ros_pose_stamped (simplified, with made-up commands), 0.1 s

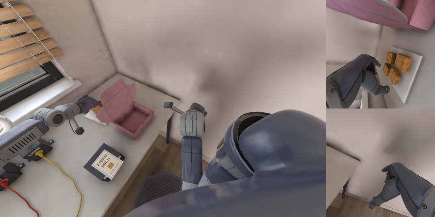R 326 -266 136, 22 -5 -97, 50 -85 16, 72, tips 15 -12 123, 16 105 124, 6 44 75, -10 40 66, -22 39 60. L 626 194 86, 59 12 -79, -35 93 -12, 46, tips 15 -5 124, 15 -88 125, 6 -44 74, -10 -40 66, -22 -39 60. Base. Camera 101 -28 606, 55 -23 -80, -39 -92 0
right_pose: {position: {x: 0.3264, y: -0.2662, z: 0.1364}, orientation: {x: 0.956, y: 0.268, z: 0.101, w: 0.056}}
right_gripper: {position: 0.0720}
right_thumb: {thumb_x: 0.0151, thumb_y: -0.0123, thumb_z: 0.1230}
right_index: {index_x: 0.0156, index_y: 0.1054, index_z: 0.1238}
right_middle: {middle_x: 0.0059, middle_y: 0.0440, middle_z: 0.0748}
right_ring: {ring_x: -0.0103, ring_y: 0.0397, ring_z: 0.0663}
right_little: {little_x: -0.0216, little_y: 0.0388, little_z: 0.0603}
left_pose: {position: {x: 0.6262, y: 0.1944, z: 0.0864}, orientation: {x: -0.187, y: 0.929, z: 0.002, w: 0.321}}
left_gripper: {position: 0.0456}
left_thumb: {thumb_x: 0.0154, thumb_y: -0.0054, thumb_z: 0.1241}
left_index: {index_x: 0.0148, index_y: -0.0881, index_z: 0.1251}
left_middle: {middle_x: 0.0059, middle_y: -0.0438, middle_z: 0.0738}
left_ring: {ring_x: -0.0101, ring_y: -0.0403, ring_z: 0.0660}
left_little: {little_x: -0.0215, little_y: -0.0389, little_z: 0.0600}
base: {forward: 0.0000, left: 0.0000, turn_left: 0.000}

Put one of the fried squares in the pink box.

right_pose: {position: {x: 0.3262, y: -0.2662, z: 0.1365}, orientation: {x: 0.956, y: 0.268, z: 0.102, w: 0.056}}
right_gripper: {position: 0.0719}
right_thumb: {thumb_x: 0.0149, thumb_y: -0.0120, thumb_z: 0.1231}
right_index: {index_x: 0.0158, index_y: 0.1056, index_z: 0.1242}
right_middle: {middle_x: 0.0058, middle_y: 0.0433, middle_z: 0.0751}
right_ring: {ring_x: -0.0104, ring_y: 0.0398, ring_z: 0.0669}
right_little: {little_x: -0.0214, little_y: 0.0388, little_z: 0.0602}
left_pose: {position: {x: 0.6374, y: 0.1926, z: 0.0611}, orientation: {x: -0.196, y: 0.917, z: 0.008, w: 0.346}}
left_gripper: {position: 0.0458}
left_thumb: {thumb_x: 0.0153, thumb_y: -0.0048, thumb_z: 0.1242}
left_index: {index_x: 0.0155, index_y: -0.0884, index_z: 0.1253}
left_middle: {middle_x: 0.0059, middle_y: -0.0438, middle_z: 0.0739}
left_ring: {ring_x: -0.0102, ring_y: -0.0404, ring_z: 0.0654}
left_little: {little_x: -0.0213, little_y: -0.0389, little_z: 0.0600}
base: {forward: 0.0000, left: 0.0001, turn_left: 0.000}
